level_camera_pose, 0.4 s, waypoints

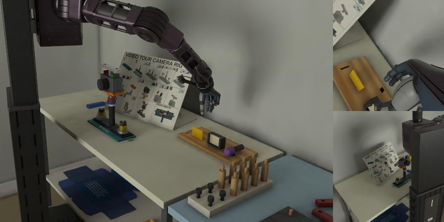R 168 480 1336, -1 100 -1, 54 1 84, 40, tips 13 13 104, 20 66 105, 5 66 105, -8 34 56, -18 32 50. Base. Camera 636, 1 34 94, 100 -3 0
R542620584499600499554501584040t500500500i500500500m500500500r500500500l500500500 B500500500

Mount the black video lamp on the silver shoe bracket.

R554636579499600499579501562040i500499500r500500499
